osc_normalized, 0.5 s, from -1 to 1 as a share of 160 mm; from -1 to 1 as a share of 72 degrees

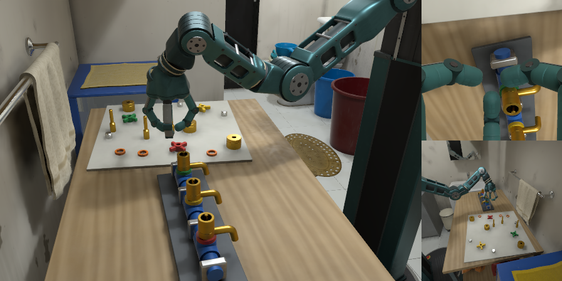R 632 -111 117, 0 1 -100, -49 87 1, 22, tips 0 -19 137, 16 9 136, -16 9 136. Base. Camera 968 602 504, -47 -75 -46, -85 53 0

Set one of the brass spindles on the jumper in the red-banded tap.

[-0.071, -0.694, -0.061, 0.000, -0.002, 0.118, 0.71, 0.000, 0.000, 0.000, 0.000, 0.000, 0.000, 0.000, 0.000, 0.000, 0.000, 0.000, 0.000]
